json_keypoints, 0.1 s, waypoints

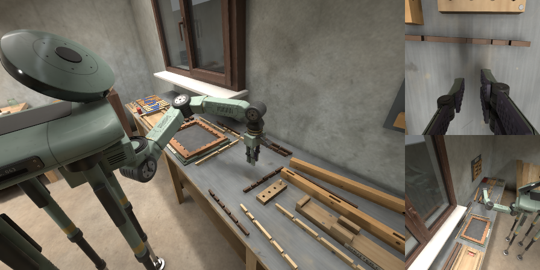R 698 -174 101, -1 1 -100, -100 -1 1, 22. Base. Camera 187 -646 672, 41 75 -52, 83 -54 -12
{"arm": {"points": [699.3, -174.8, 221.0, 719.3, -173.6, 100.8, 677.3, -174.0, 101.2]}, "base": [0.0, 0.0, 0.000]}

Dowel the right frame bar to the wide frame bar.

{"arm": {"points": [715.4, -232.3, 221.0, 736.4, -232.1, 101.0, 694.4, -232.6, 101.0]}, "base": [0.2, 0.2, 0.000]}
